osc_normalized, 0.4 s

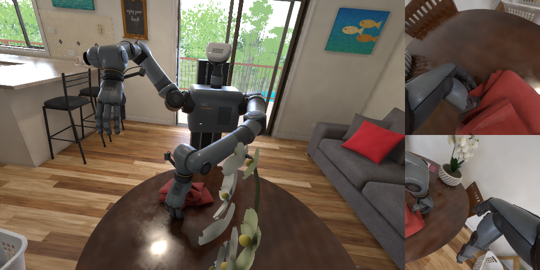R 453 -403 1066, 0 0 -100, 100 0 0, 96, tips 17 -13 122, 29 106 124, 6 107 125, -18 107 121. L 534 -196 767, -35 23 -91, -77 49 42, 23, tips 17 -29 123, 25 -67 124, 6 -70 124, -14 -67 121. Camera 1040 -213 1327, -88 15 -45, 12 99 9

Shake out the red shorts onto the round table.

[0.000, 0.000, 0.000, 0.000, 0.000, 0.000, -1.00, 0.000, 0.000, 0.000, 0.000, 0.000, 0.000, 0.000, 0.000, 0.000, 0.000, 0.000, 0.000, -0.019, 0.010, -0.015, 0.000, 0.000, 0.000, 0.77, 0.007, -0.092, -0.026, -0.009, 0.051, -0.013, 0.000, 0.025, -0.006, -0.003, 0.031, 0.000]
